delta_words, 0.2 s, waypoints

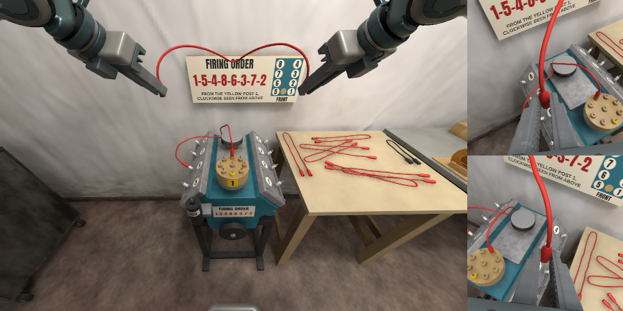R 201 143 454, -24 71 66, 94 -1 34, 14. L -207 144 452, 24 71 66, 94 0 -34, 14. Base. Head 0 40. Camera 575, 0 65 76, 100 0 0

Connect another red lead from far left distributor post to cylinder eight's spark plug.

R left 29 down 17 near 1 ccw 1 close 14 L left 10 down 14 away 15 tipnear 2 ccw 3 tipright 1 close 14 B500500500 E500500
